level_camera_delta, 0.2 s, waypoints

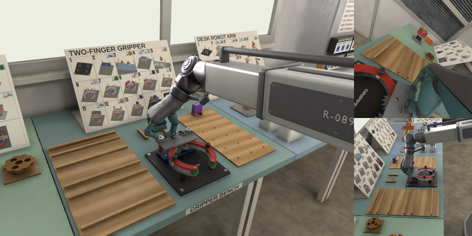R -28 446 680, 0 100 -1, -92 0 -40, 1, tips 17 33 103, 18 63 103, 7 34 79, -8 30 72, -17 31 64. Base. Camera 510, 2 48 88, 100 -5 0

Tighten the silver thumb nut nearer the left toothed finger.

R501501499501554500499t501504499i500497500m500499499r500500498l501500500 B500500500
